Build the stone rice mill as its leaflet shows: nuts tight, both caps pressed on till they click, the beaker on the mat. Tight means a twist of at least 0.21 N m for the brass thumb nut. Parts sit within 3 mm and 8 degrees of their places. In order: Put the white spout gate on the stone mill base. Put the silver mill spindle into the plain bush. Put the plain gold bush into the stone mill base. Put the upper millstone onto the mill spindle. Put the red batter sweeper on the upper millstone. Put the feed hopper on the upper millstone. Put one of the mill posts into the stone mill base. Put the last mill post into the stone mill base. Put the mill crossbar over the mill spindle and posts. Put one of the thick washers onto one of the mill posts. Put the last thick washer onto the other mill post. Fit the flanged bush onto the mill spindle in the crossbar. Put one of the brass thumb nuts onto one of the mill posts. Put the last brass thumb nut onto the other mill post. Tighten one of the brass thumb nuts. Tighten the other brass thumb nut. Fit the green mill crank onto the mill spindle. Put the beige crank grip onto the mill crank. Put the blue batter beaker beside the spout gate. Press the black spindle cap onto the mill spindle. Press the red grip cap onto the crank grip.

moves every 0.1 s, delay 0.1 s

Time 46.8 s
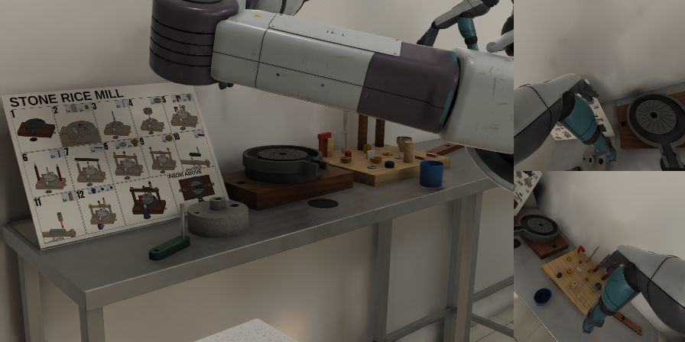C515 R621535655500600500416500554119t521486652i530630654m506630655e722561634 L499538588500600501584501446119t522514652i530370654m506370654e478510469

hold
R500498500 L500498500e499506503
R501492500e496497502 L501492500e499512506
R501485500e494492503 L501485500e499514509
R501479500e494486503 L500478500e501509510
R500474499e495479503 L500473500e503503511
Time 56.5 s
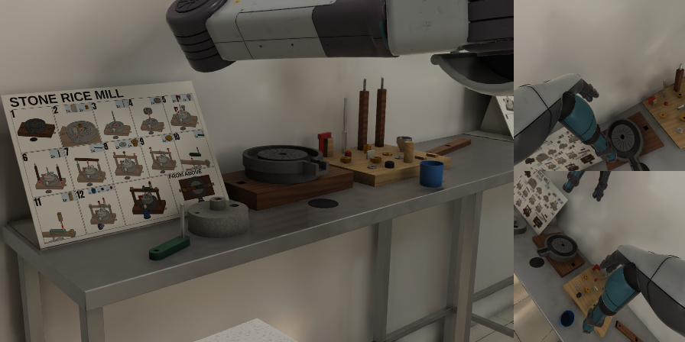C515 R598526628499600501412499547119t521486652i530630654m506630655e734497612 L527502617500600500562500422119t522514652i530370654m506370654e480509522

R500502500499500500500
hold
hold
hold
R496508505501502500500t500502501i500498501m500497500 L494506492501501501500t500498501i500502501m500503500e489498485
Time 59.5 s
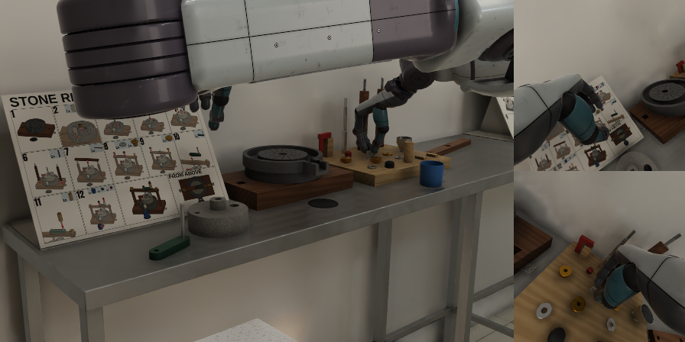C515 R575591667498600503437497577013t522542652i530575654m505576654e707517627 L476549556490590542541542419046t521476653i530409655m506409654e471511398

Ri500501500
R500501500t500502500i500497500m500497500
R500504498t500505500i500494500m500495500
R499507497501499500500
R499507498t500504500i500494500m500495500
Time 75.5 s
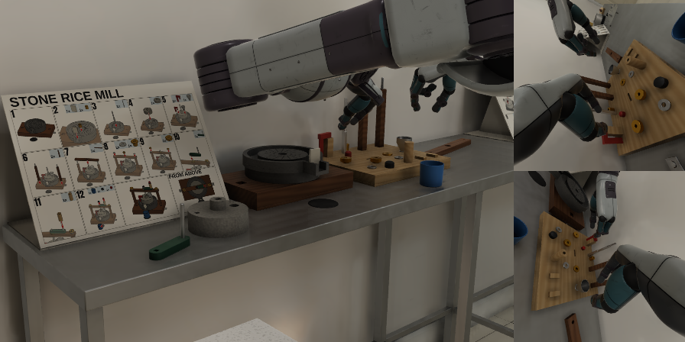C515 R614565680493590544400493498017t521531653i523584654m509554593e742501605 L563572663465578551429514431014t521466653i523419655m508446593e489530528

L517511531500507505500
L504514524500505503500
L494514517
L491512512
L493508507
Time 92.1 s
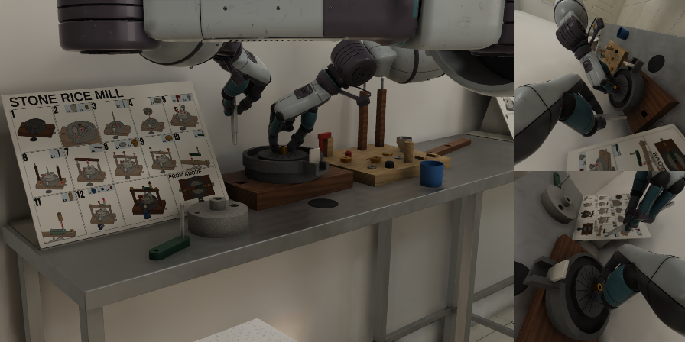C515 R515579614479589541405492468006t521541653i524579654m509556579e659514637 L488552589466577555422510438000t523454652i525428654m509444579e458500436

Rt500498500i500502500
Rt500493500i499505500m500499503
Rt500492501i499506500m500498508
Ri499504500m500498509
Ri500501500m500499509
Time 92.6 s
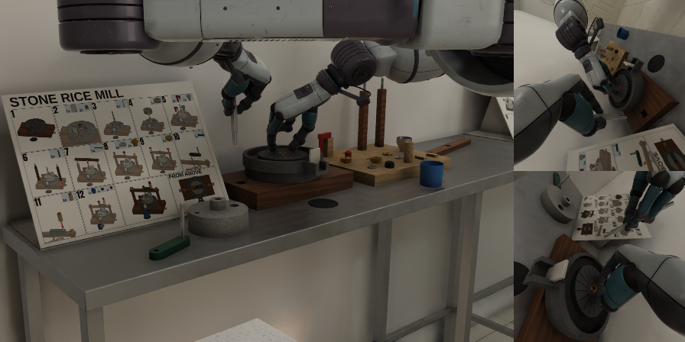C515 R515579614479589541405492468014t521535653i523584655m509554584e659514637 L488552589466577555422510438000t523454652i525428654m509444579e458500436

Ri500499500m500500506
R501495500m500500503
R502486501499501500500i500499500m500501502
R509479505498503499500m500501502
R520479512495505499500
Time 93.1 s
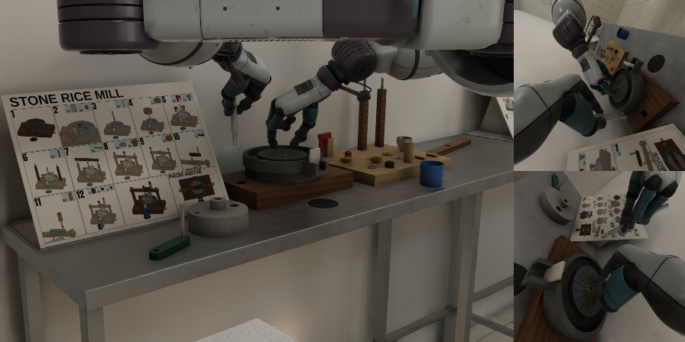C515 R516576614479589540405491469016t521533653i523584655m509554592e659513638 L488552589466577555422510438000t523454652i525428654m509444579e458500436

R532480519493507498500e534484500
R541479524491509498500e542483498
R545478526490510498500e546482496 L505500504
R547478527489511498500e549483494 L512501511
R546478527488511497500 L523503521
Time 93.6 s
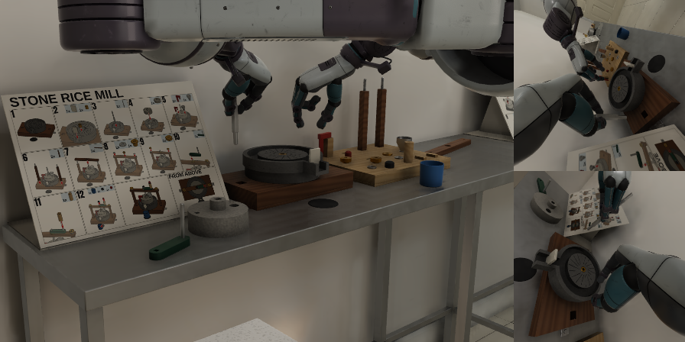C515 R534565624487594530402491484016t521533653i523584655m509555593e676506637 L489552590466576555422510438000t523454652i525428654m509444579e458500436

R546478528488511497500 L532504529
R546478528489511497500 L537505534e499505547
R547478528489511497500 L539505536e501505551
R545478526489510497500 L537503534
R543481524490509497500 L533504529
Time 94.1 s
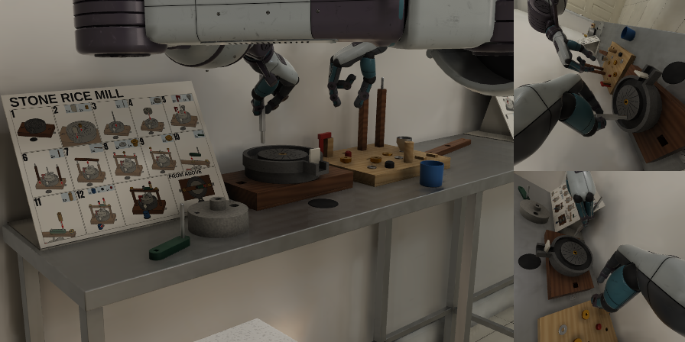C515 R557555637495599513400494504016t521533653i523584655m509555593e699499632 L506554606466577554422510438000t523454652i525428654m509444579e457502456

R536483521492508498500 L525504523
R530486518493507498500 L518506516
R522489513494505498500 L511508510
R516492509496504499500 L505512504500500500500
R509495505498503499500 L501512501
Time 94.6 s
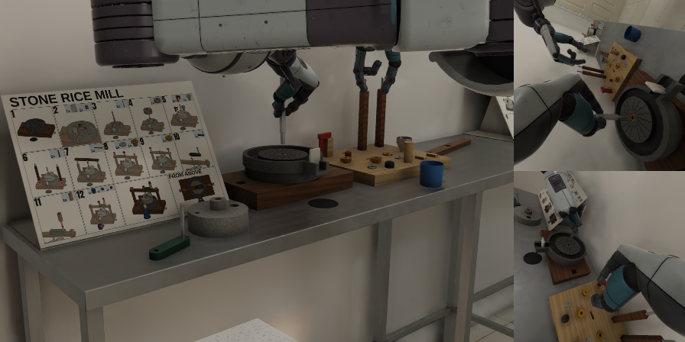C515 R573547645499600501401499516016t521533653i523584655m509555593e712498626 L516558615466577554422509438000t523454652i525428654m509444579e458507471

R504498503 L499509499
L500505499
L500503500
hold
L500501500t503483494i503519493
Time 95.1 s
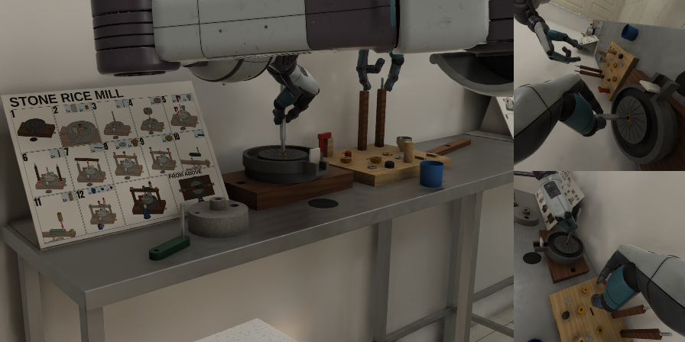C515 R574547647500600500402500519016t521533653i523584655m509555593e714498625 L516561615466577554422510438000t523454652i525428654m509444579e459510471

hold
hold
hold
L500500500
L501502500501497501500
L502504500501494502500e501509503
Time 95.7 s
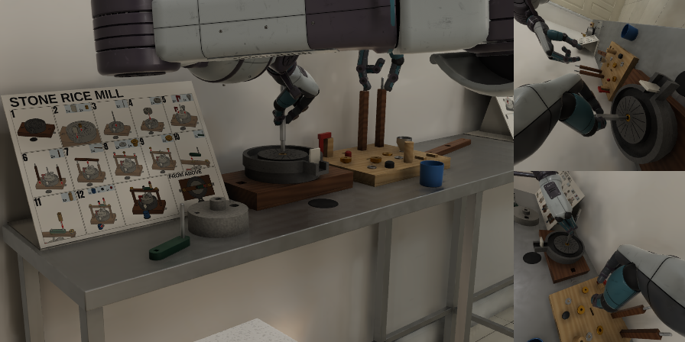C515 R574547647500600500402500519016t521533653i523584655m509555593e713498625 L516561615466577554422509438000t523454652i525428654m509444579e459510471

Re500496500 L502504500501495502500e501508503
Le501503502
L500501500
L500502500
L500504500
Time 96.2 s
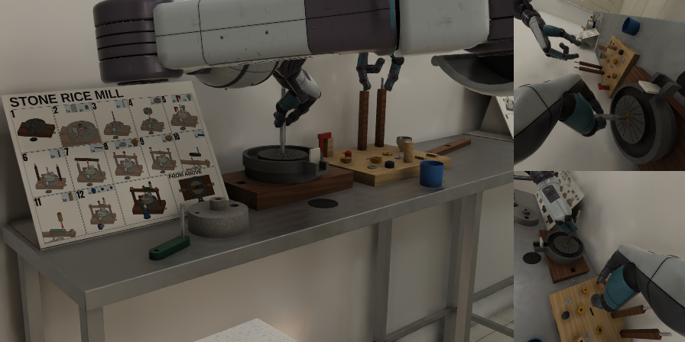C515 R574546647500600500402500519016t521533653i523584655m509555593e714496625 L516563615462575553426509434000t523454652i525428654m509444579e459513472

L500504500
L501505500
L501505500
L500506500
L500506500
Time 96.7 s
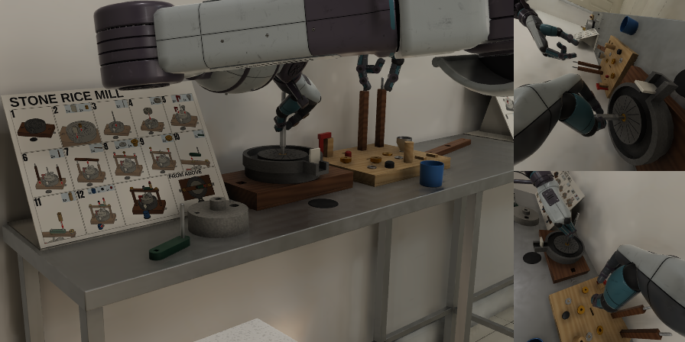C515 R575547647500600500402500519016t521533653i523584655m509555593e714496625 L516565615462575553426509434000t523454652i525428654m509444579e459514472

L500506500
L500505500
L500505500
L500506499
L500505500
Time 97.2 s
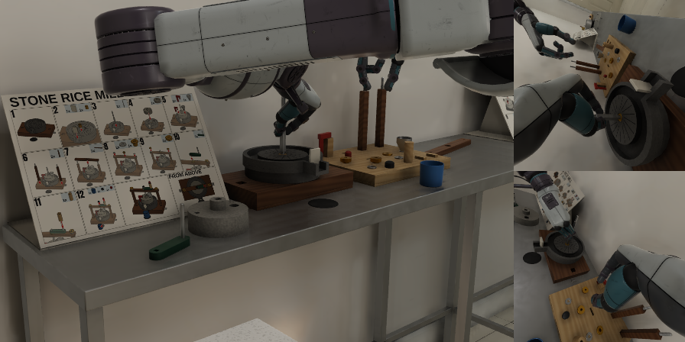C515 R575547647500600500402500519016t521533653i523584655m509555593e714496625 L516569615462575553425509434000t523454652i525428654m509444579e460516472

L500504500
hold
L500500500
hold
hold
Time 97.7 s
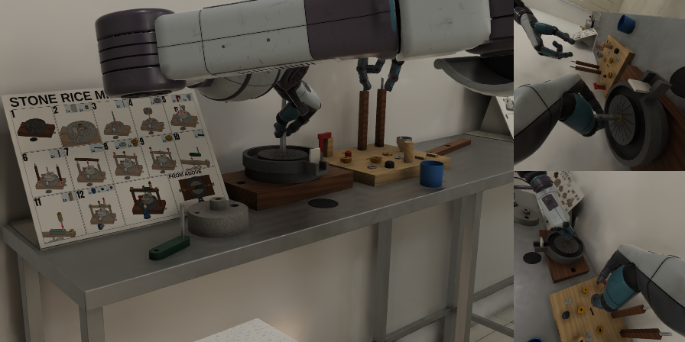C515 R575547646500600500402500519016t521533653i523584655m509555593e714496625 L516569615462575553426509434000t523454652i525428654m509444579e460517472

hold
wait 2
Lt503484495i502518493
Lt502492498i501509497
L500500499t500500499i501500500
Lt501500500i501499500
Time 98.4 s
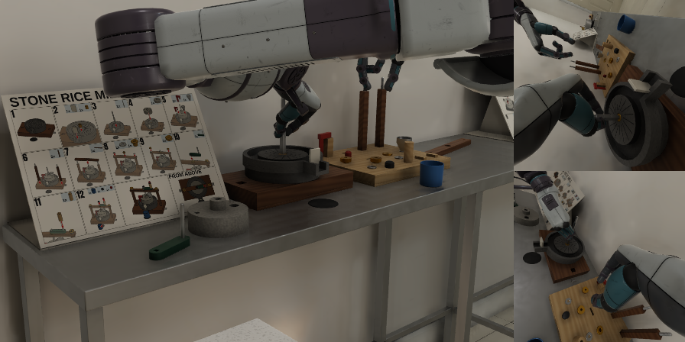C515 R575547647500600500402500519016t521533653i523584655m509555593e714496625 L516569615462575553425509434000t522455653i524428654m509444579e460517472

Lt500500499i500499500
Lt500501500
Li499499500
Lt500506500i499495500m500500501
Lt500511501i498489500m500502505
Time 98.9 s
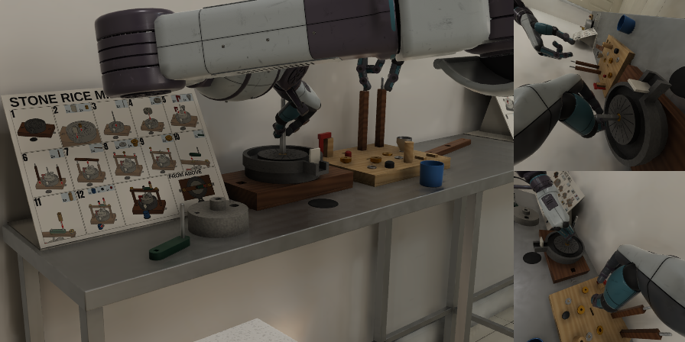C515 R575547647500600500402500519016t521533653i523584655m509555593e714496625 L516569615462575553425509434002t522457652i525426655m509444579e460517472

Lt499509501i498491500m500504507
Li499495500m500501506
Lm500500503
Lm500500503
Lm500500503
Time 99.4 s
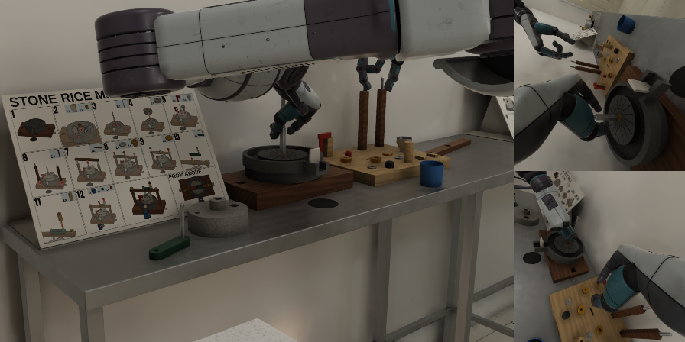C515 R575547647500600500402500519016t521533653i523584655m509555593e714496625 L516569615462575553426509434015t521467653i523416655m509446586e460517472

hold
Lm500500503
Lm500500503
hold
Lm500499502
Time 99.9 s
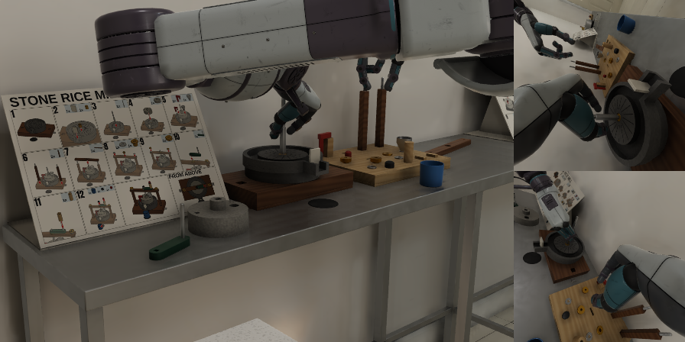C515 R575547647500600500402500519016t521533653i523584655m509555593e714496625 L516569615462575553426509434015t521467653i523416655m509447591e460517472

Lm500499502
hold
hold
L507495491t500503500i499497500
L513490482t500507500i499494500
L512488474499498498500t500508500i499493500
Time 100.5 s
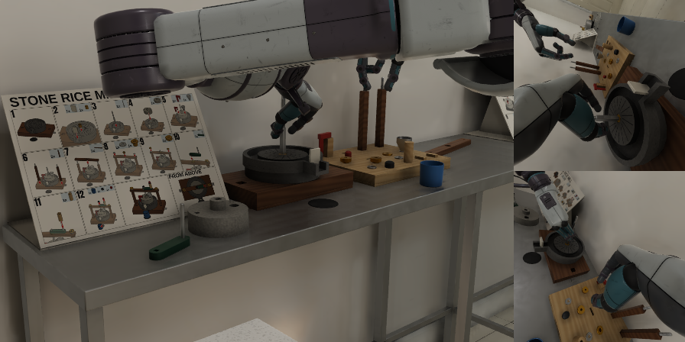C515 R574547647500600500402500519016t521533653i523584655m509555593e714496625 L518568613462575553425509434018t521468653i523415655m509446593e460517471

L504491471497496494500
L493498470495493490500
L483503471494491488500
L476508470493490486500e497494463
L474507469493489484500e498491461
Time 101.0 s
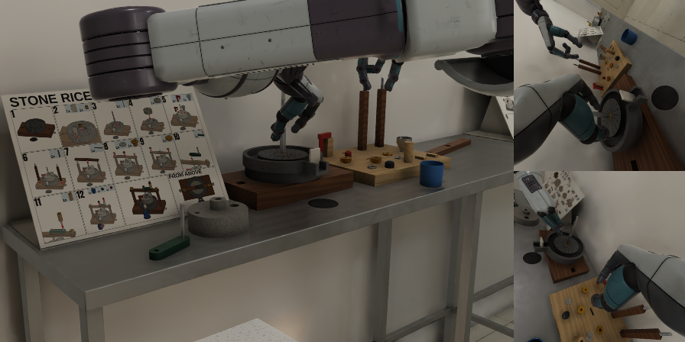C515 R575547647499600500402500519016t521533653i523584655m509555593e714497625 L517566599466582546433513427027t521475653i522409655m509446593e458516459

L474507467492489484500
L474508467492489484500
L474508467492489484500
L473509467492489483500
L473508467492489484500
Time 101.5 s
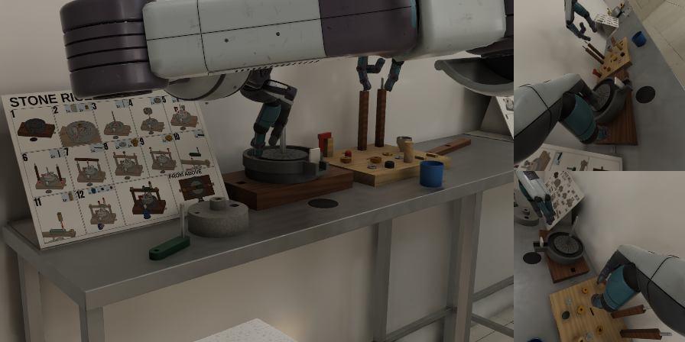C515 R575547647499600500402500519016t521533653i523584655m509555593e714497625 L504571581486595528454519413027t521475653i522409655m509446593e458513439

L473509467492489484500
L474509467492489484500e506492466
L474509467491489484500
L473509467492489484500
L474509467492489484500
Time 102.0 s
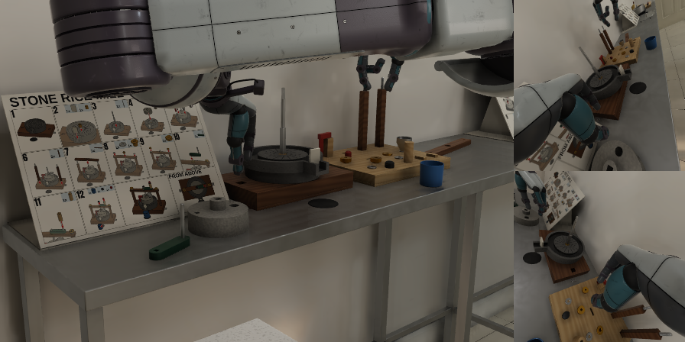C515 R575547647500600500402500519016t521533653i523584655m509555593e714497625 L492575564509599514477516404027t521475653i522409655m509446593e461510422

L474509468492489485500
L477508471493490486500
L481511477494493489500
L486515483496495492500
L493517491497497496500
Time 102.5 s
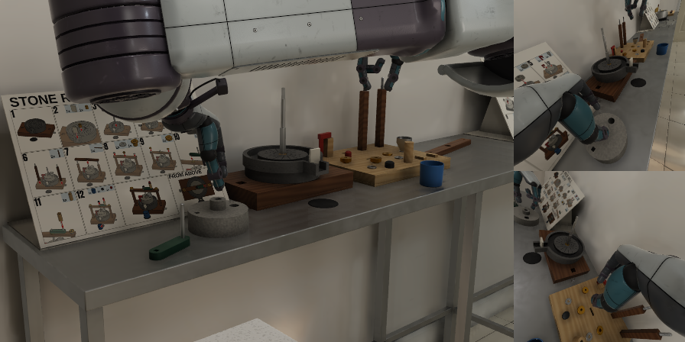C515 R575546646500600500402500519016t521533653i523584655m509555593e714497625 L481580549530595507496508400027t521475653i522409655m509446593e465509409

L497517496
L500512500
L500507500500500500500
L500503500
hold
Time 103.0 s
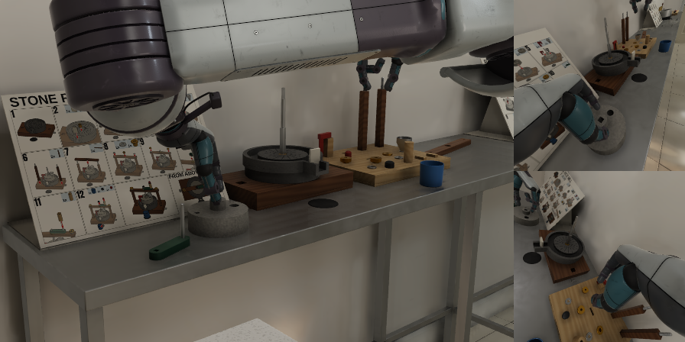C515 R575547647500600500402500519016t521533653i523584655m509555593e714497625 L480586548533594506498507400027t521475653i522409655m509446593e466511408

L500501500
hold
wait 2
L499505501t500496500i500502500
L499511501500499500500t500493500i500505500e499499502
L499513500t500493500
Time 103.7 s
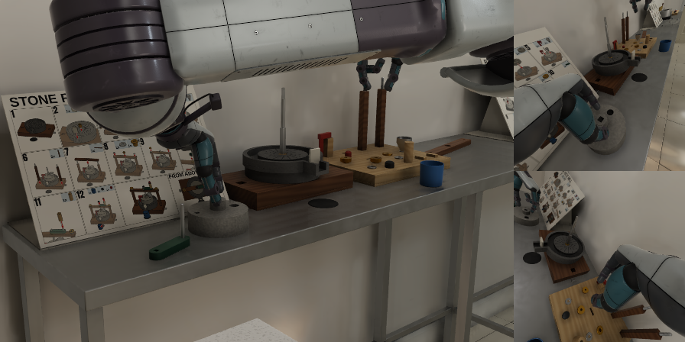C515 R575547647500600500402500519016t521533653i523584655m509555593e714497625 L480587548532594506498507400027t521475653i522409655m509446593e466511409

L499509500t500494500i500505500
Lt500495500i501505500
Lt500496500i501505500
Lt500495500i501505500
Lt500495500i499500500
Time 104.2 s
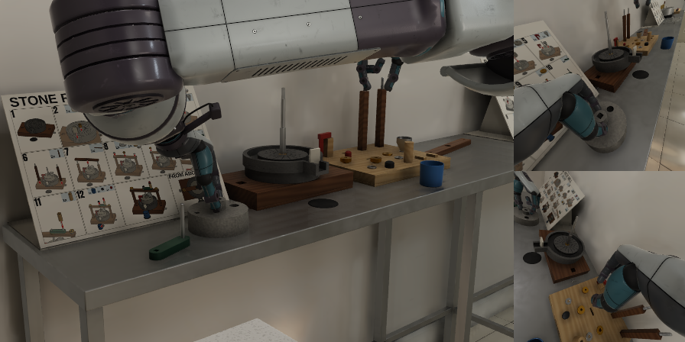C515 R575547647500600500402500519016t521533653i523584655m509555593e714496625 L480591548532594506499507400015t522466654i523416655m509446593e465511409

Lt501487496i502513496m500500498
Lt502473491i504527491m500501496
Lt504463485i507538485
Lm500500496
Lm500500496
Lm500500496
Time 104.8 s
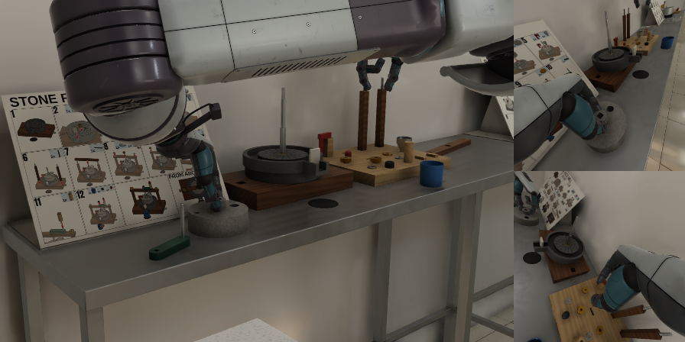C515 R575547647500600500402500519016t521533653i523584655m509555593e714496625 L480591548532594506499507400010t522463653i523418654m509446589e465511409

Lm500500496
hold
Lm500500496
L501494500
L501483500m500500496
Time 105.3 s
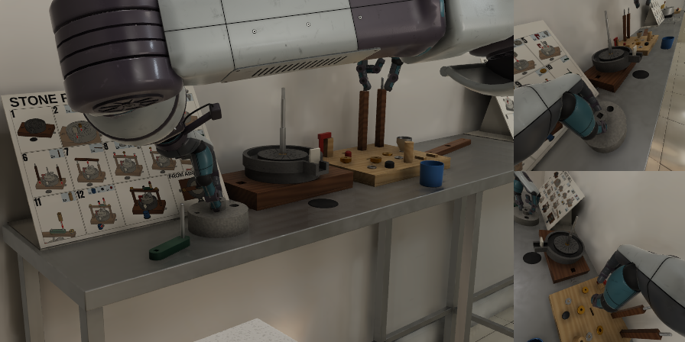C515 R575547647500600500402500519016t521533653i523584655m509555593e714496625 L480591548532594506499507400011t522463653i523418654m509446583e465511409

L504469505
L509456512
L518449519500499500500t506464485m500498499
L525451526e493492518
L529455531500499500500e491492526
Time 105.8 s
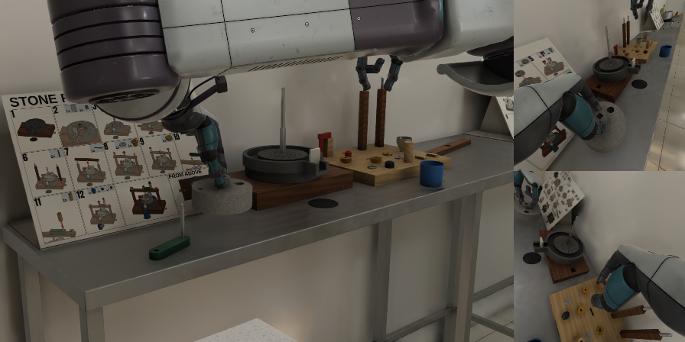C515 R574546647500600500402500519016t521533653i523584655m509555593e714496625 L483577552532594506500507400011t519463653i523418655m509446579e465509410

L530459533500499500500e490493531
L530458532e490491531
L530458531501499500500e491491533
L530457531501499500500e492490536
L530457531e493488539
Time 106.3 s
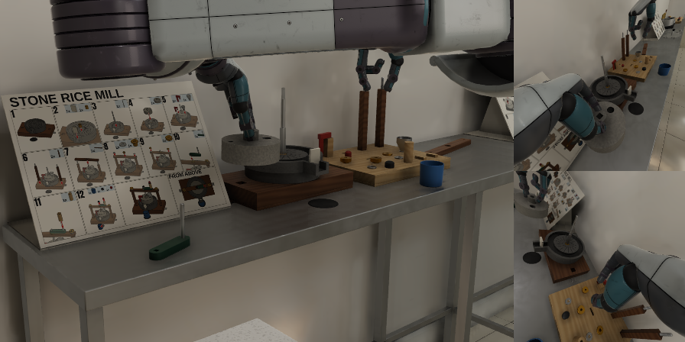C515 R574547647500600500402500519016t521533653i523584655m509555593e713497625 L498557567532594506501506400011t519463653i523418655m509444579e460505425

L530458531500499500500t508464485e493486538
L530458531e495485542
L529458533501498500500e496486542
L526458535e498483544
L519462540e500483548
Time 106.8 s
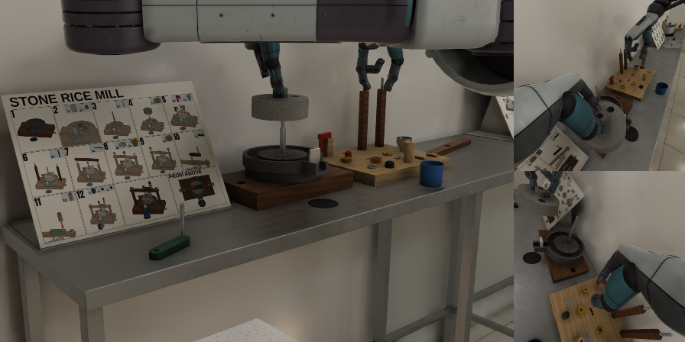C515 R574547647500600500402500519016t521533653i523584655m509555593e714496625 L513538583532594507503506400011t520463653i523418655m509444579e457499445

L509466546501499500500e502484549
L500474548e504489548
L493479546e505491542
L491484538501499500500e506493536
L492487530e505495527
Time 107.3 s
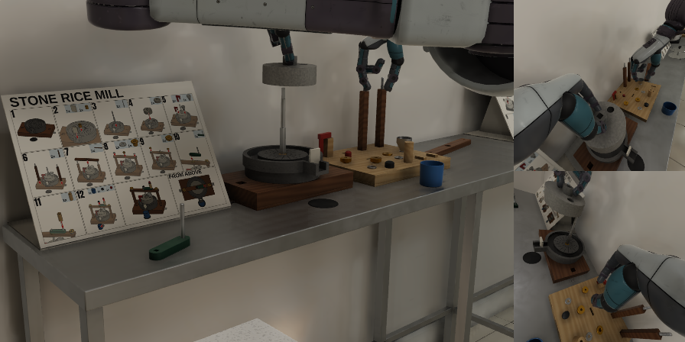C515 R574547647500600500402500519016t521533653i523584655m509555593e714497625 L517524606532594508504506400011t520463653i523418655m509444579e458493469

L495492519501499500500e504498519
L497499510e502499509
L498503503
L499503500
L500501499
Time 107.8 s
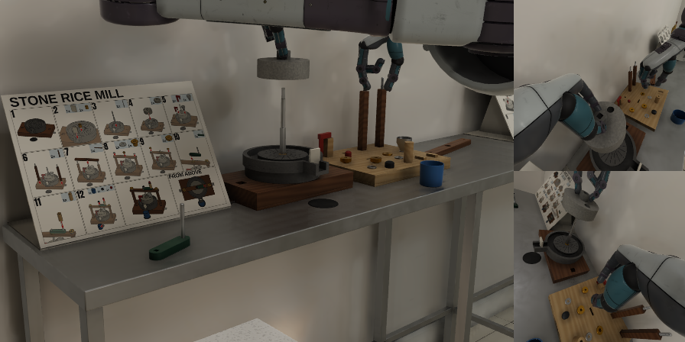C515 R574547647500600500402500519016t521533653i523584655m509555593e714496625 L514523615532594508505507400011t520463653i523418655m509444579e460492477

L500499499
hold
L500498499t508464485
hold
hold
